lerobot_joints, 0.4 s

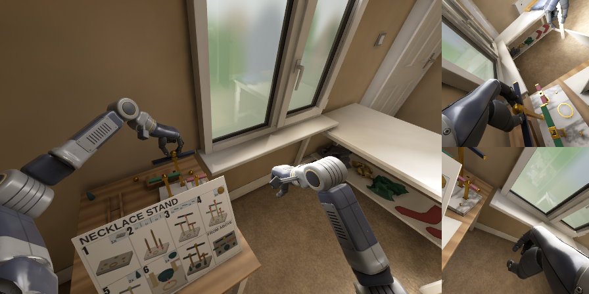R joints 41 40 -53 108 32 -91 10, 504 -165 930, 0 0 -100, 95 30 0, 11, tips 15 29 124, 15 65 125, 6 43 74, -10 40 66, -22 39 60. L joints 45 83 -76 62 101 -71 -42, 613 234 988, 0 0 -100, -57 82 0, 18, tips 15 -28 125, 24 -60 126, 7 -61 126, -10 -41 57, -21 -41 52. Torso joints 563. Base. Head 4 39. Camera 120 7 1435, 77 6 -64, 7 -100 0
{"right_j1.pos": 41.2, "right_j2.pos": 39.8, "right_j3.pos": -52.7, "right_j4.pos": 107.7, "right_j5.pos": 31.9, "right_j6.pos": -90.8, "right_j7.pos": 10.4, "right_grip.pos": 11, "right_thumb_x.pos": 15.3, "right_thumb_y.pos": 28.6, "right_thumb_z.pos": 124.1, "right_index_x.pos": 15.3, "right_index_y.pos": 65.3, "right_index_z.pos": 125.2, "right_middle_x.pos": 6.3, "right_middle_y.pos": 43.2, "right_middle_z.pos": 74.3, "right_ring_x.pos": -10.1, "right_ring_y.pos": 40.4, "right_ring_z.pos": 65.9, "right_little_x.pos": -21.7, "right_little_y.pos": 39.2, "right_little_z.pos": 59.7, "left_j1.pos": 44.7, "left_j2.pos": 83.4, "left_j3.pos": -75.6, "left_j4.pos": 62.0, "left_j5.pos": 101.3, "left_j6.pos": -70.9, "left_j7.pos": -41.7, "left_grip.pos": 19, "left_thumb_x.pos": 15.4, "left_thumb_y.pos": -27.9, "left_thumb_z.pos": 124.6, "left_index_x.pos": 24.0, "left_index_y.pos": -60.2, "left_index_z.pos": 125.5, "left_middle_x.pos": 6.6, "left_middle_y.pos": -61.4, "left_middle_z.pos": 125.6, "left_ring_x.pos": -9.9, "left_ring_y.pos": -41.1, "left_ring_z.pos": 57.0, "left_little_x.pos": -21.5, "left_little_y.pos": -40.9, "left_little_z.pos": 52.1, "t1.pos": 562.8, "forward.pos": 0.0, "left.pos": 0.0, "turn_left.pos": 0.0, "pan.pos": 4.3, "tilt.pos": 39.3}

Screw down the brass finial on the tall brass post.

{"right_j1.pos": 41.2, "right_j2.pos": 39.8, "right_j3.pos": -52.7, "right_j4.pos": 107.8, "right_j5.pos": 31.9, "right_j6.pos": -90.8, "right_j7.pos": 10.4, "right_grip.pos": 11, "right_thumb_x.pos": 15.4, "right_thumb_y.pos": 28.8, "right_thumb_z.pos": 124.2, "right_index_x.pos": 15.6, "right_index_y.pos": 64.6, "right_index_z.pos": 125.1, "right_middle_x.pos": 6.1, "right_middle_y.pos": 43.4, "right_middle_z.pos": 73.8, "right_ring_x.pos": -10.1, "right_ring_y.pos": 40.4, "right_ring_z.pos": 66.0, "right_little_x.pos": -21.0, "right_little_y.pos": 39.3, "right_little_z.pos": 59.1, "left_j1.pos": 45.3, "left_j2.pos": 83.2, "left_j3.pos": -75.4, "left_j4.pos": 62.2, "left_j5.pos": 101.4, "left_j6.pos": -71.3, "left_j7.pos": -42.0, "left_grip.pos": 4, "left_thumb_x.pos": 16.1, "left_thumb_y.pos": -42.1, "left_thumb_z.pos": 120.5, "left_index_x.pos": 22.8, "left_index_y.pos": -54.0, "left_index_z.pos": 123.6, "left_middle_x.pos": 6.2, "left_middle_y.pos": -54.0, "left_middle_z.pos": 122.8, "left_ring_x.pos": -10.4, "left_ring_y.pos": -41.5, "left_ring_z.pos": 56.7, "left_little_x.pos": -21.6, "left_little_y.pos": -42.1, "left_little_z.pos": 50.9, "t1.pos": 562.8, "forward.pos": 0.0, "left.pos": 0.0, "turn_left.pos": 0.0, "pan.pos": 4.3, "tilt.pos": 39.3}
